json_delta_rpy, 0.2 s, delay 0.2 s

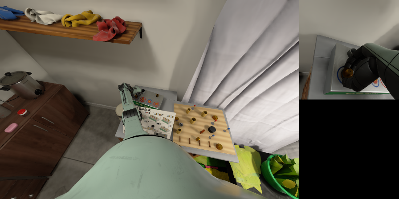R 790 108 879, 1 0 -100, 67 -75 1, 31, tips 18 29 148, 31 78 150, 8 80 150, -13 52 68. Base. Camera 103 29 1727, 60 -6 -80, -7 -100 2

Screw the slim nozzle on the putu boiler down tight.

{"arm": {"position": {"x": -0.4, "y": 0.4, "z": 0.4}, "rotation": {"roll": 0.4, "pitch": 0.1, "yaw": 2.8}, "grip": 0.29, "thumb": {"thumb_x": -0.5, "thumb_y": -2.2, "thumb_z": 0.0}, "index": {"index_x": 0.0, "index_y": 1.0, "index_z": 0.0}, "middle": {"middle_x": 0.0, "middle_y": 1.4, "middle_z": 0.0}}}
